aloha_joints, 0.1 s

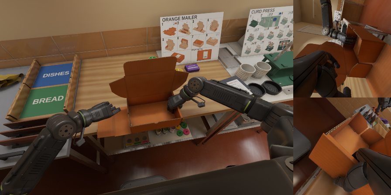R joints 40 53 -62 93 91 -62 -66, 443 -217 15, 0 -9 -100, -3 100 -9, 3, tips 14 26 104, 17 42 105, 4 43 104, -11 42 102, -24 42 91. L joints 2 39 -24 126 57 -45 -62, 436 90 120, 61 -20 -76, -2 96 -26, 30, tips 12 -10 91, 13 -70 92, 5 -36 62, -8 -33 53, -18 -33 49. Torso joints 824. Base. Head -10 54. Camera 124 -14 624, 58 -10 -81, -17 -98 0
[0.037, 0.678, -0.417, 2.197, 0.998, -0.791, -1.087, 0.38, 0.012, -0.010, 0.091, 0.013, -0.070, 0.092, 0.005, -0.036, 0.062, -0.008, -0.033, 0.053, -0.018, -0.033, 0.049, 0.700, 0.924, -1.078, 1.619, 1.587, -1.087, -1.160, 0.04, 0.014, 0.026, 0.104, 0.017, 0.042, 0.105, 0.004, 0.043, 0.104, -0.011, 0.042, 0.102, -0.024, 0.042, 0.091, 0.824, 0.000, 0.000, 0.000, -0.174, 0.943]

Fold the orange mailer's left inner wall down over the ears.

[-0.056, 0.851, -0.249, 2.194, 1.371, -0.772, -1.084, 0.39, 0.013, -0.009, 0.091, 0.012, -0.070, 0.092, 0.005, -0.036, 0.062, -0.008, -0.032, 0.054, -0.017, -0.033, 0.049, 0.712, 0.918, -1.097, 1.630, 1.536, -1.092, -1.114, 0.00, 0.017, 0.060, 0.087, 0.016, 0.024, 0.096, 0.004, 0.034, 0.100, -0.010, 0.038, 0.100, -0.023, 0.042, 0.091, 0.823, 0.000, 0.000, 0.000, -0.174, 0.942]
